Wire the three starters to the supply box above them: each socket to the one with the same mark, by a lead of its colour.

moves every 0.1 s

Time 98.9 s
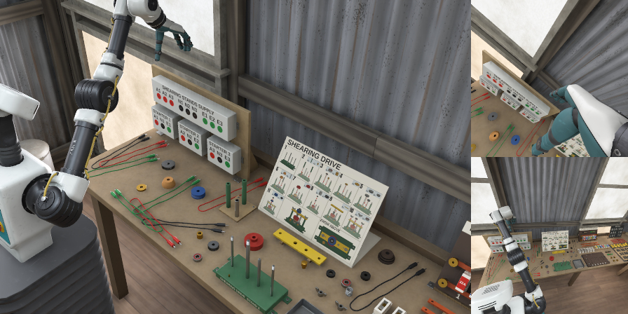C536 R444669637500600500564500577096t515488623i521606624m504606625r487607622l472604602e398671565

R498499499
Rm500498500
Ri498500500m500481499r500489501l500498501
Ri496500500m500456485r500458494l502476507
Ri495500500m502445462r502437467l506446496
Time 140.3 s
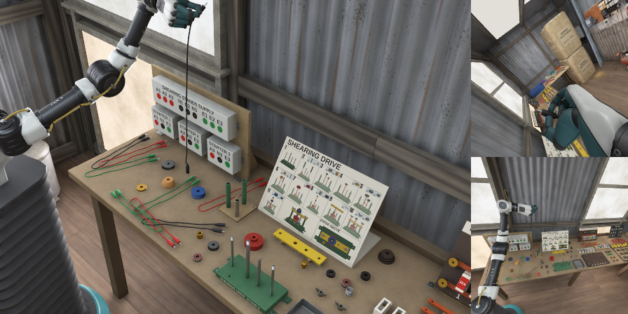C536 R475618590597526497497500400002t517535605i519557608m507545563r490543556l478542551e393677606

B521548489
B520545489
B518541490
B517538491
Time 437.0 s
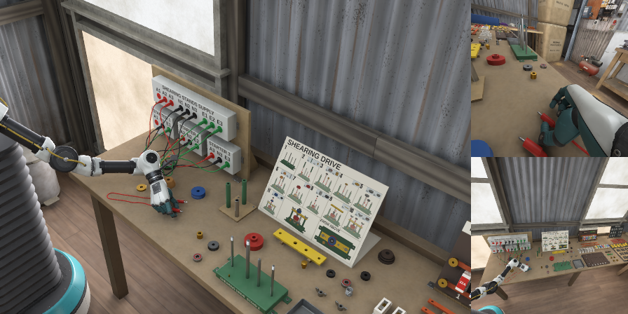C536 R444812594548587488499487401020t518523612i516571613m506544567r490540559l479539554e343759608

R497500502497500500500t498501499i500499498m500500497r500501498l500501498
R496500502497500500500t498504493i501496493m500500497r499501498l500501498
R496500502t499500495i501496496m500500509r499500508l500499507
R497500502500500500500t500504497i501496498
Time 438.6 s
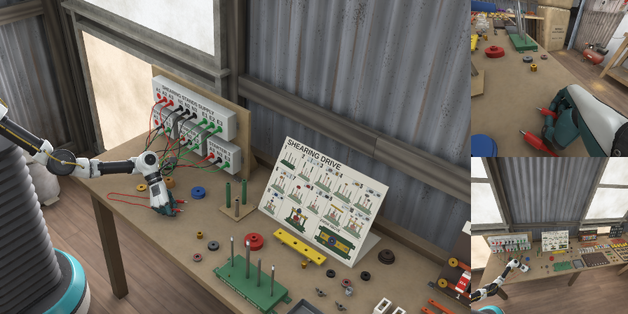C536 R443815596548588500499500400001t518535604i519558606m506544564r490542557l478541552e342760604

Rt500507498r500501499l500501499
Ri502491496
hold
R499494499
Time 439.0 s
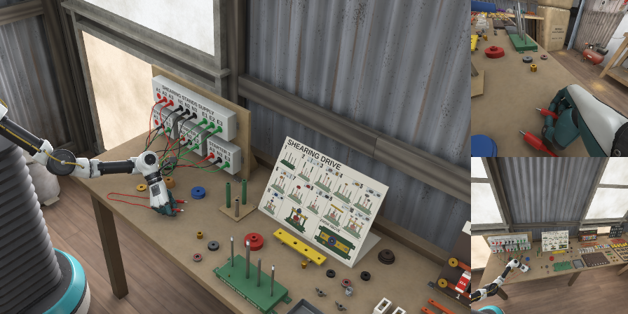C536 R443814596548588500499500400001t518535605i519557607m506545563r490542556l478542551e342760604

R499483499
R498471500t501506498i501493496r499501499
R497463502499499499500t501503499i500496497
R493459505499496497500t501502499i500496498
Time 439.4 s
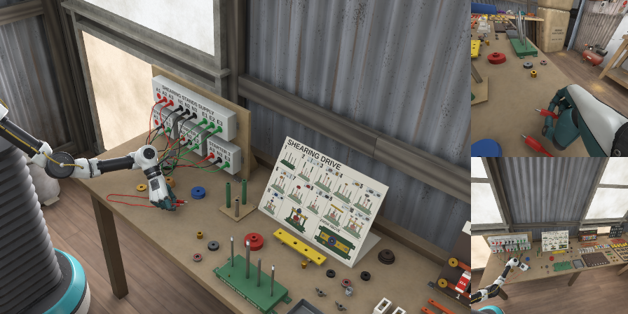C536 R443806596548587500500500400002t517535606i519557607m506545563r490543556l478542551e342760598

R490452509498493495500
R487452512497491494500
R487459513497492494500t501504498i501495497
R488467514498492495500t501505498i501494496
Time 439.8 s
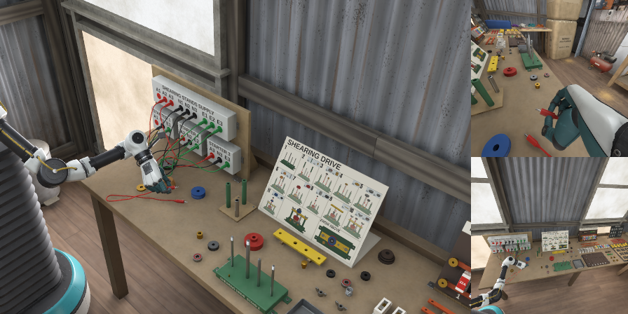C536 R439788600555584502510496401002t518535606i519557607m506545563r489543556l478542551e339759587

R489470513498493496500t501506497i501493495
R489471515498493497500t501505498i501494496
R488473517499492497500t500502499i500496498
R488475520499492497500
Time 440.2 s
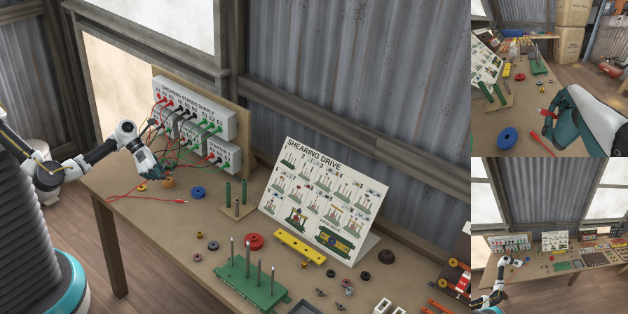C536 R435778606558581505519493402002t518535605i519557607m506545563r489543556l478542551e338758581

R487476521499492497500i501496498
R487476522499492497500
R487478522499491498500
R487479522499492498500
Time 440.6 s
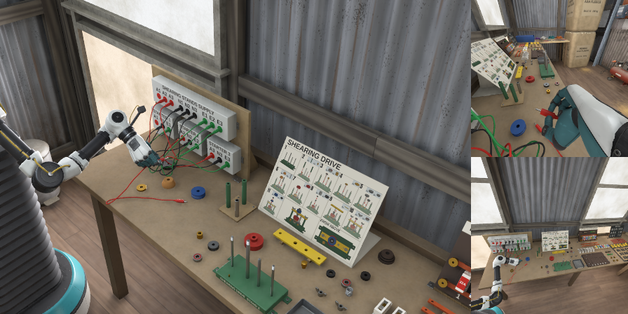C536 R430768615560579512531491405002t518535606i519557607m506545563r489543556l478542551e337759581

R487479523499492498500
R487479524499492498500
R487480525499492498500
R487482526499492498500
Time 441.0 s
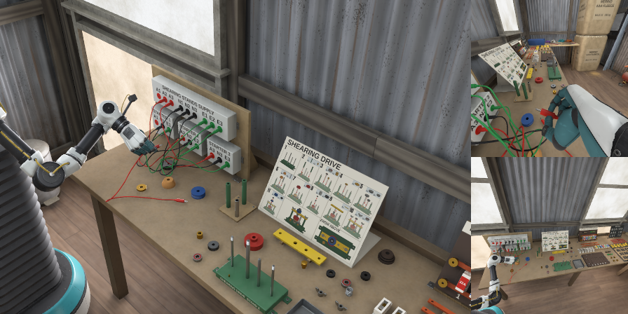C536 R425760625561577518541488410002t518535606i519557607m506545563r489543556l478542551e336761586

R487483526499492498500
R486485527499492499500
R487488529499493499500
R487491530499493500500
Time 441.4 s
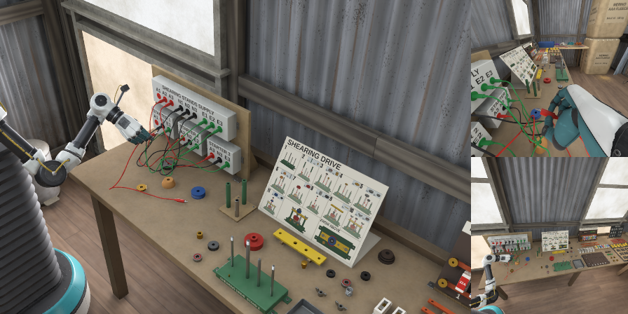C536 R420755634560577523549487414002t518535606i519557607m506545563r489543556l478542551e334766597

R488492531499493500500
R488493531499494500500
R488495531499494500500
R488496531499494500500
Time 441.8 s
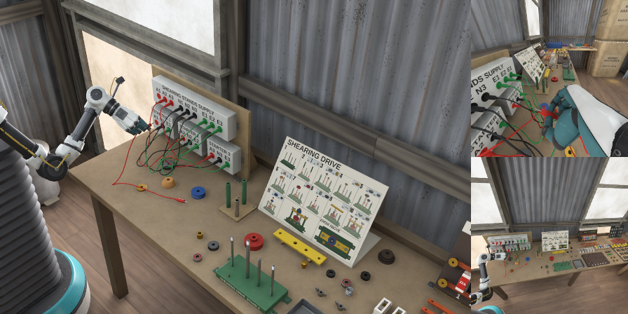C536 R415752649558577527558485420002t518535606i519557607m506545563r489543556l478542551e329770612

R488497531499494500500
R488497531499495500500
R488497531498495500500
R488497531498495500500
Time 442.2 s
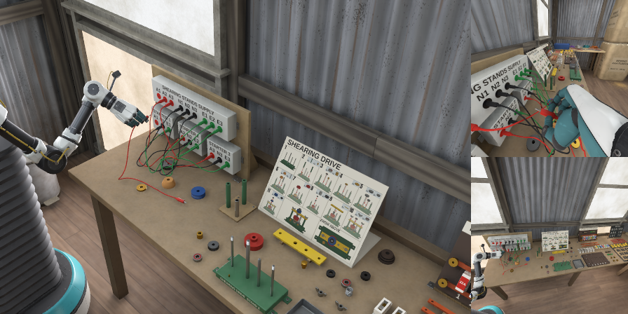C536 R411752661555578530564484425002t518535606i519557607m506545563r489543556l478542551e323772626

R489497531498495501500t501502500
R489498531498495501500
R490500532497496501500
R491501533495497502500t501504498i501495497
